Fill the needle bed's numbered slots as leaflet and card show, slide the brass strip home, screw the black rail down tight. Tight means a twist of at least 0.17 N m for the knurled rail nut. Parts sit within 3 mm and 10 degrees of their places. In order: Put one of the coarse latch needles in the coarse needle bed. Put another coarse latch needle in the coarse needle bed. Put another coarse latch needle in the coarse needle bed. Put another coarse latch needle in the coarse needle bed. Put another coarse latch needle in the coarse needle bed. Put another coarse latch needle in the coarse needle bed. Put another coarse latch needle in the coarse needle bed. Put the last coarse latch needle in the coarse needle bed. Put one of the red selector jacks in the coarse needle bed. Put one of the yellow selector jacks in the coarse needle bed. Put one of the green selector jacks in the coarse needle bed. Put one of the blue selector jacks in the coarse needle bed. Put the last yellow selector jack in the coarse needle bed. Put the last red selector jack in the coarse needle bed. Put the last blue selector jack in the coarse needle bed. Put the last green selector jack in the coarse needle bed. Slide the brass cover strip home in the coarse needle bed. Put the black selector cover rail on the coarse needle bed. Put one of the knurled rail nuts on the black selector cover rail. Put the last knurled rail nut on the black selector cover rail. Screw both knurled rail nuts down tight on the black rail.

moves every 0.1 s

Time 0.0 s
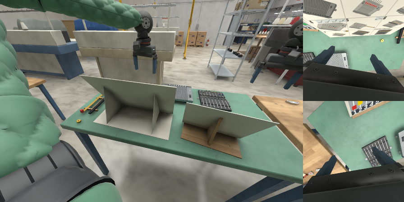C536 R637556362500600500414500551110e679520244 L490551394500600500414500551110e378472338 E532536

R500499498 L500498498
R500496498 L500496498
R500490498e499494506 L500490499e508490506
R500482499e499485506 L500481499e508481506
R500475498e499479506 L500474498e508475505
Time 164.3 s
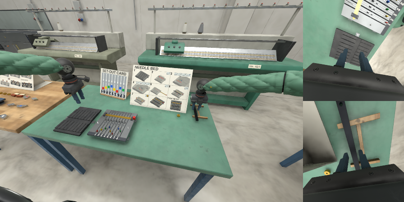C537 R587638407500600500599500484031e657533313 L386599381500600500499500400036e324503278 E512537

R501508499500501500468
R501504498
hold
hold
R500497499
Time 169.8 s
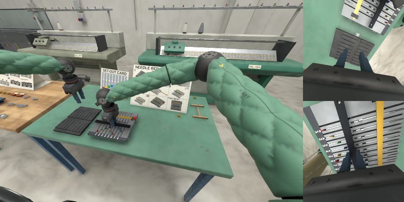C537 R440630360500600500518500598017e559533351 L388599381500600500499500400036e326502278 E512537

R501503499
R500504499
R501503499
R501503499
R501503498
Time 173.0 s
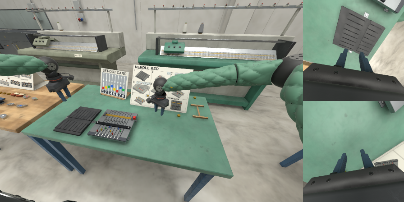C537 R515625383499600500423499564042e625531336 L361599386500600500498500400036e320508270 E512537

R555498514500477499500
R557499515500477499500
R556500514500479500500e528506482
R555502514500482500500
R549508513500488500500
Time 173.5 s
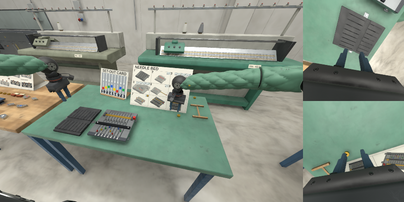C537 R543626392499600500405499532042e644534325 L361599386500600500498500400036e320508270 E512537

R538520509
R524526506
R512525503500500499500
R504519500
R501513498e494507506
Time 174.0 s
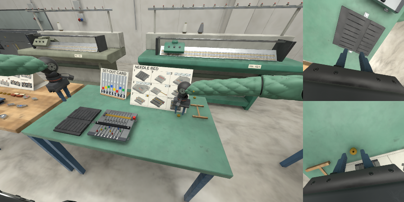C537 R552638394500600499404500529042e648541322 L361599386500600500498500400036e320509270 E512537

R501506498501500500500
hold
R501500499
hold
R500499499
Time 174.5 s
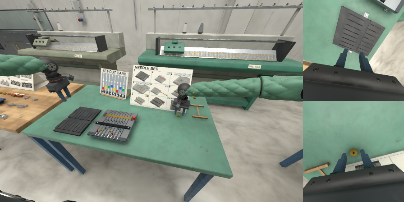C537 R552639394500600500404500529042e648541323 L361600386500600500498500400036e320509270 E512537

hold
hold
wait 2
R501505499
R501510499
R501512499
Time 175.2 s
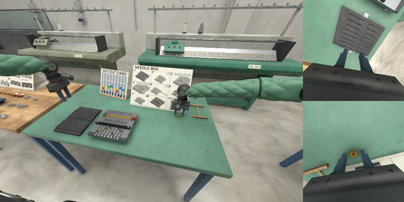C537 R552642394500600500404500529042e648543323 L361600386500600500498500400036e320509271 E512537

R501507500
R501504499
hold
hold
R500498499500500500460
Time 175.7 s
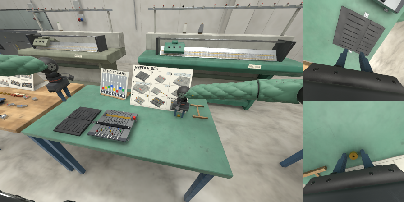C537 R552644394500600500404500529042e648544323 L361600386500600500498500400036e320509270 E512537

R500498499500500500460
R501499499500500500460
R501499499500500500474
R501498499
R501492499
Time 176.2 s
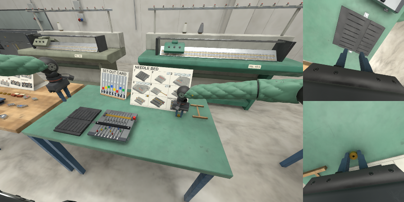C537 R552644394500600500404500529024e647544323 L361600386500600500498500400036e320509270 E512537

R501484499
R499472499
R496463498e495484502
R483462495e490482506
R468467492e480486514
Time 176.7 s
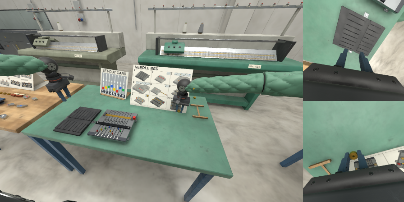C537 R549630394500600500404500529024e647537323 L361599386500600500498500400036e320508270 E512537

R456479491e471491521
R450491491
R448498489
R447499488500499501500
R447498488500497501500e459503525
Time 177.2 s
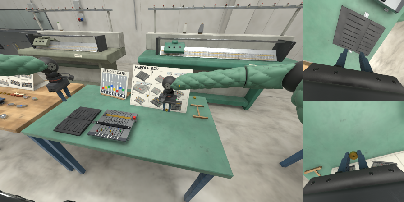C537 R524625388500600500404500529024e632534333 L361600386500600500498500400036e320508270 E512537

R447498489500495501500e458503524
R448498489501494500500e456504523
R447499489501493500500e455506522
R447498489500492500500e453506521
R449498489500492501500e453508519
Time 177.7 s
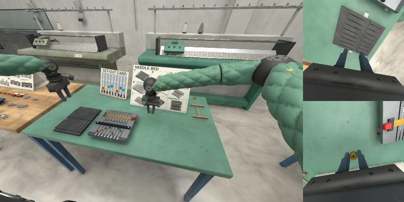C537 R496625383501600500402501518024e611534343 L361600386500600500498500400036e321508270 E512537

R447498488500492501500e453507517
R448499489500492501500 L501497498
R448498489500492500500
R447499489501492500500
R448498489501493500500
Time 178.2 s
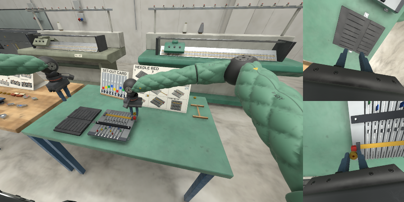C537 R469625377500600500400500504024e588536350 L362599386500600500498500400036e321508270 E512537

R448498489500493501500
R448498489500492501500e446509507
R448498489500492501500e445508505
R448498489501492500500
R447498488501492500500
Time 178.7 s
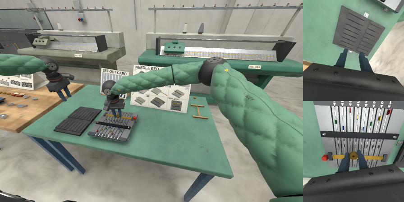C537 R441625372500600499401500490024e562538352 L362599386500600500498500400036e321508270 E512537

R448498489501493501500
R449498489500493501500
R455500490500495500500
R461500491
R471503493
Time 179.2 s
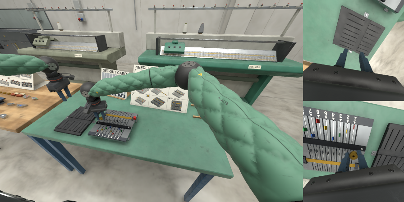C537 R417626366501600499402501480024e539542350 L362600386500600500498500400036e322508270 E512537

R482505495
R491507497
R497505499
hold
hold
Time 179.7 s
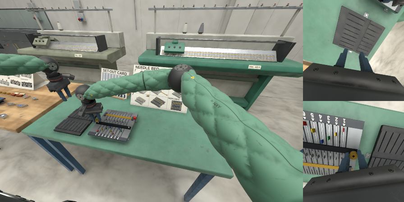C537 R411629365500600500402500480024e534544349 L362599386500600500498500400036e322508271 E512537

hold
R501499498
hold
R502499499
R502499499
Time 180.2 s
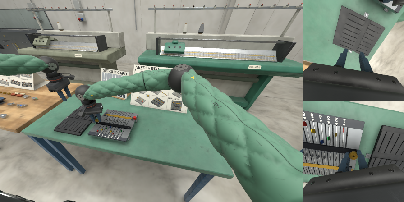C537 R411629365500600500402500480024e534544349 L362599386500600500498500400036e322508271 E512537

hold
hold
hold
R501499499
R501500499
R501501499
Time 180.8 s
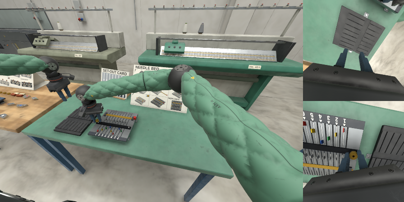C537 R412630365500600500402500480024e534545349 L362599386500600500498500400036e322508271 E512537

R501501499
R501501499
R501501498500503501500
R501500498500522500500
R501499499500543500500
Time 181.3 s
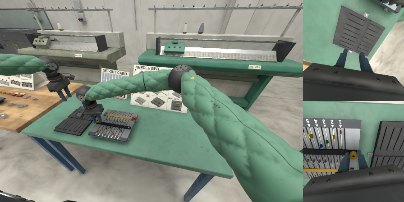C537 R411631365500600500400500500024e534545349 L362599386500600500498500400036e322508271 E512537

R501499499500554500500e489498498
R501499499500557500500
R501499499501543500500
R501499499500521500500
R501499499500506500500
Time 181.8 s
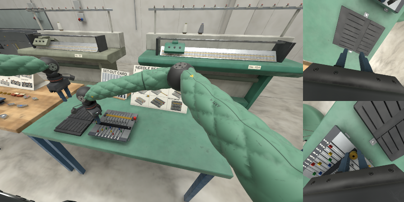C537 R411631366500600500423500563024e533542349 L362600386500600500498500400036e322508271 E512537

hold
hold
R502499499500500500510
R502500499500500500509
hold
R501498498
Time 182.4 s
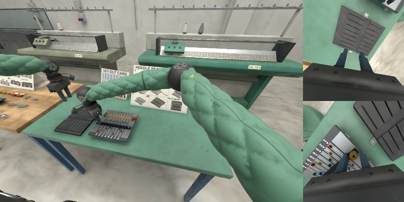C537 R412632366500600500423500564033e533542349 L362600386500600500498500400036e322508271 E512537

hold
R500494498
R500488499
R501476499
R501466499
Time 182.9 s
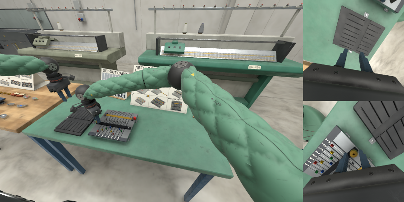C537 R412627365500600500423500564033e534540348 L362600386500600500498500400036e322508271 E512537

R501455499
R501446499
R501440499500502500500
R501440498500505500500
R501440499500509500500
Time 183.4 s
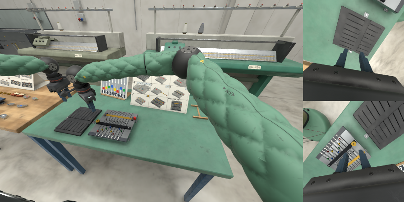C537 R411601365500600500425500566033e536526347 L362600386500600500498500400036e322508271 E512537

R501440499500510500500e493471491
R509447500500511500500e499475493
R521455503500511500509e511479496
R537470507500511500500e527486500
R550487510500511500500e537495503
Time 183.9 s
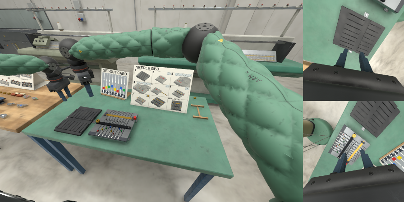C537 R419576367500600500439500579042e545511345 L363599386500600500498500400036e322508271 E512537

R558495512500512500500
R558498512500511500500
R558499511500511499500
R557499510499511499500
R557499511499511500500
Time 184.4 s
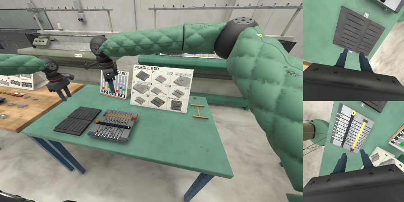C537 R448575374500600500457500590042e572508345 L362599386500600500498500400036e321508270 E512537

R557499511500511500500e544500495
R559499512500511500500
R558498511500511499500
R559498511500511499500
R557498511500511500500
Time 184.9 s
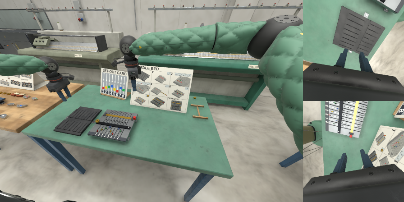C537 R477575381500600500475500597042e597507340 L362599386500600500498500400036e321508270 E512537

R558498512500512500500e540503488
R559499512500512500500e537503487
R558498511500511499500e536503486
R559499511500511499500e535505485
R557498511500511500500e533505485
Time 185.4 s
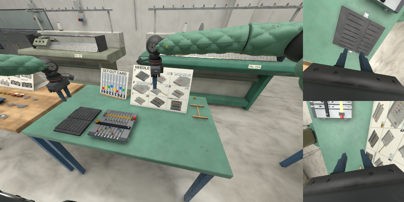C537 R507575389500600500496500600042e620507332 L361599386500600500498500400036e320508270 E512537

R558498512500511500500e533507484
R542498508500508500500e521506490
R521499503
hold
hold
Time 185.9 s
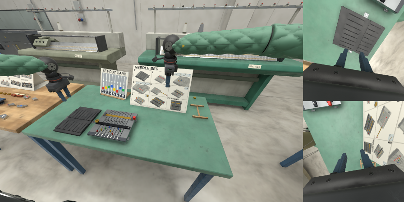C537 R524575393500600500507500600042e631508326 L361599386500600500498500400036e320508270 E512537

hold
hold
hold
R502498499
hold
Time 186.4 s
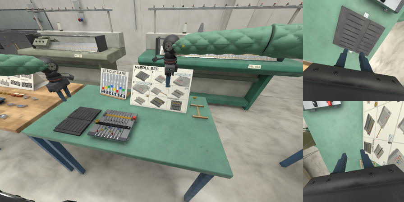C537 R524575393500600500507500600042e632508326 L361599386500600500498500400036e320508270 E512537

R501498499
hold
hold
R524498504500505500500
R547498510500509500500
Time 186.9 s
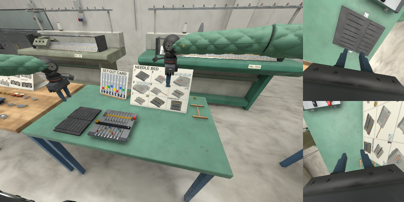C537 R527575394500600500509500600042e634508325 L361600386500600500498500400036e321508270 E512537

R560499515500512500500
R558499518500511500500e519506488
R555499523500511500500
R550498526500511500500
R548499530500511499500
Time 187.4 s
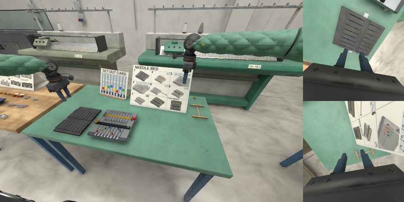C537 R555575405500600500529500596042e646511317 L361599386500600500498500400036e320509271 E512537

R548499533501511499500
R546499536501511500500e496507507
R545498539500512500500
R541498541500512500500
R539499542501511499500
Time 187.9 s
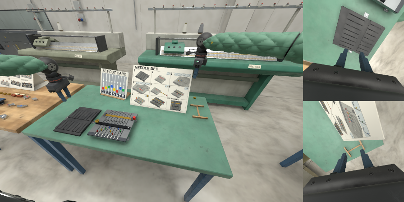C537 R577575425500600499548501588042e646515318 L361600386500600500498500400036e320509270 E512537

R538499544501511499500
R538498544501511499500
R537501543501511500500e469512527
R537507541501511500500
R529523532501511499500
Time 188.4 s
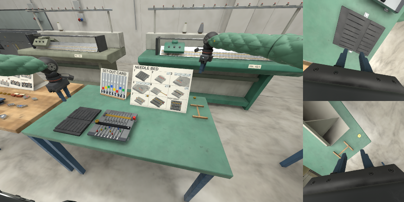C537 R597576449500600499565501576042e636520327 L361599386500600500498500400036e320508270 E512537

R519540521501511499500
R510552511501508500500
R504555503501504500500
R501557498
R500558497
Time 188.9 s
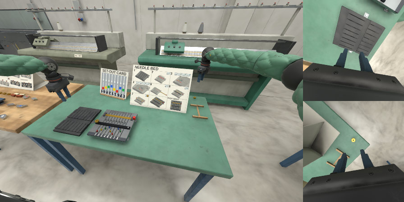C537 R602602455500600500573500568042e633533331 L361599386500600500498500400036e320508270 E512537

R500558498e489533511
R500557499
R500550499
R501544498
R501533498
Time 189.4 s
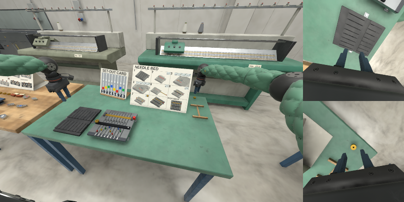C537 R602630455500600500573500568042e632547333 L361599386500600500498500400036e320508270 E512537

R500526498
R500516499
R500509499
R501503498
hold
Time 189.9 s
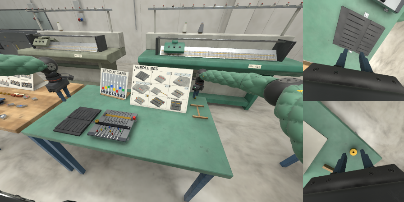C537 R602639455500600500573500568042e631552334 L361599386500600500498500400036e320508270 E512537

hold
R500498499
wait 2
R500499499
R499499499
hold
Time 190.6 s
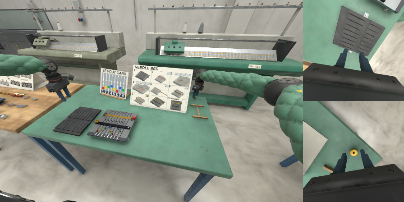C537 R601639455500600500573500568042e631552334 L361599386500600500498500400036e320508270 E512537

hold
hold
R501504498
R502510499
R502512499
R501508499500500500460
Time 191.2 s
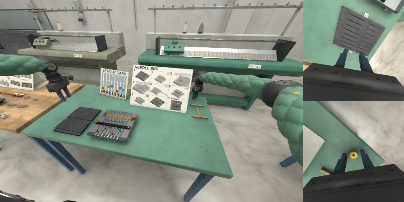C537 R601643455500600500573500568042e630554335 L361599386500600500498500400036e320508270 E512537

R501503499500500500460
R501500498500500500460
hold
R501498498500500500476
hold
R500497499 L501499498
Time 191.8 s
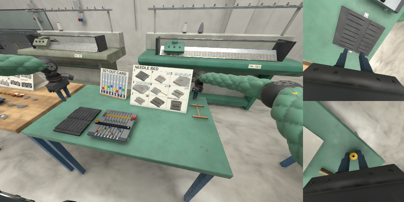C537 R602644455500600500573500568024e630555335 L361599386500600500498500400036e320508270 E512537

R500492499 L506501496500502500500
R501484498 L513504492500503500500
R501471498 L523508488500503501500e502504512
R501461498 L531512485500503501500e502504514
R500450499 L538515482500503500500e502507516
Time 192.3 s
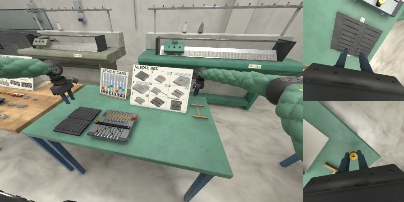C537 R602634455500600500573500568024e632549334 L369603382499600500494500400036e320508271 E512537

R501444499 L541518480500503500500e502509518
R501442499e491475503 L542519480500503500500e503509521
R501441499 L542519480500503499500e504509523
R500440499 L542519480500503499500
R500441498 L542519479501504500500
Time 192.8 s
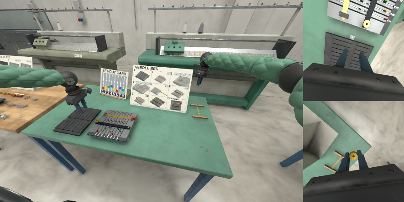C537 R601604455500600500573500568024e633534332 L391614373500600499489499401036e321511278 E512537

R501441498 L540518480501504500500
R499442496 L537517482500503499500
R491449486 L529514486
R480457474 L521512489500501499500
R472474464 L512508493
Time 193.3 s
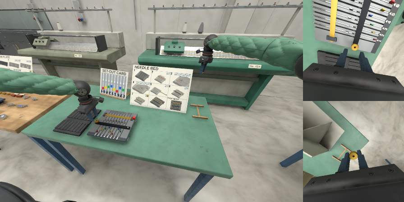C537 R597578450500600500573500568024e635521327 L408623366500600500484500401036e325510288 E512537

R465487457500499500500e513487486 L507507495
R464497454500490500500e513492488
R463499454499481501500e511497490
R462500454499473501500e510501492
R463500454499469501500e508502494
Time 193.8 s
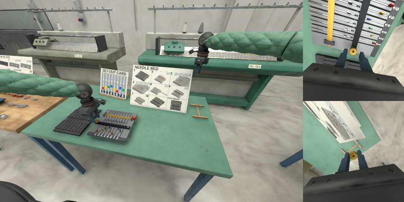C537 R579575428501600501555499583024e645514318 L410626365500600500484500401036e326510291 E512537

R463499454499467501500e506502496
R463500454499467500500e504504498
R461500455500467500500e501503500
R463500458500469501500e499503502
R477499473499480501500
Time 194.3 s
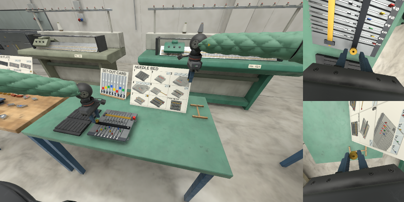C537 R560575405501600501500499600024e649513314 L409626366500600500484500401036e326510291 E512537

R492499489
hold
hold
hold
hold
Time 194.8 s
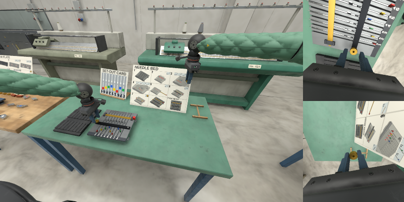C537 R558575402500600500494500600024e649513314 L410626366500600500484500401036e326510291 E512537

R483498483500487500500
R465498468500474500500
R455499463501468500500
R453498465500468500500e483502516
R452499468499468500500e478501519
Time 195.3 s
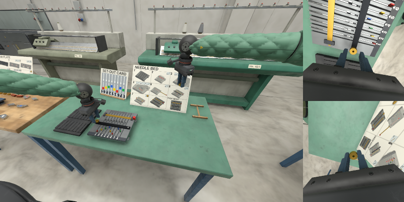C537 R541575389500600501455500589024e646513317 L410626366500600500484500401036e326510291 E512537

R450499470499467500500e474502522
R449500473500467501500e471503523
R447499475500468501500
R447498477500469500500
R446498478500468500500
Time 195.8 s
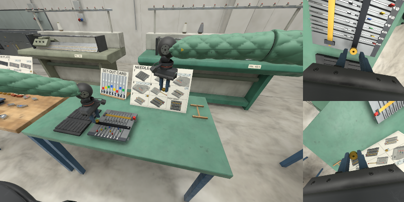C537 R514575375500600500413500549024e631513327 L410626366500600500484500401036e326510291 E512537

R446498479500467500500
R446499479500467501500e457507525
R446499479500468501500e454506524
R446498479500468500500e452507523
R446498479500467500500e450508522
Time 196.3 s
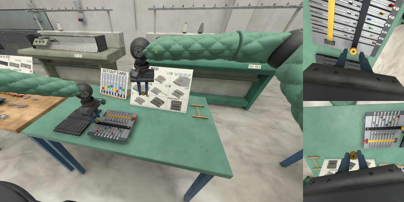C537 R486575365500600500400500492024e610514339 L410626366500600500484500401036e327510291 E512537

R448500479500468501500e451511520
R450506480500468501500e452515519
R457516482500468500500e456520517
R475533489500468500500e472529514
R491548495500468501500e486539512
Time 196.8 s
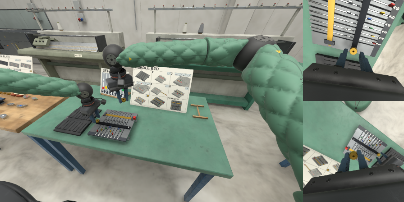C537 R464582356501600500421500439024e590521347 L411626366500600500484500401036e328510292 E512537

R501556499500468501500e495544510
R503556499500470501500e495542508
R502557498500478500500e495537506
R500554498501489500500
R499548498501496500500
